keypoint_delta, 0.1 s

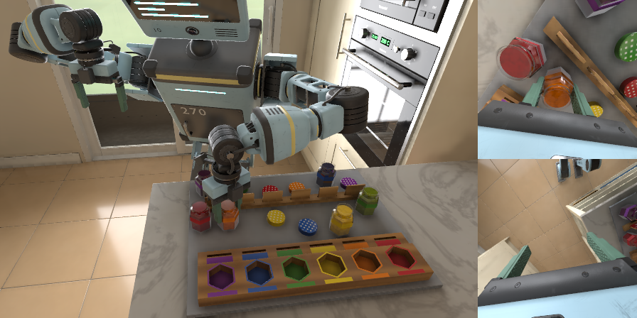R -379 353 762, 0 100 0, 98 0 -20, 110. L -27 554 540, 0 100 -1, 79 0 61, 50. Base. Camera 608, 0 58 82, 100 0 0

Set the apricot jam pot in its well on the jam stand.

R500500500 L501498500494500495505500503 B500500500
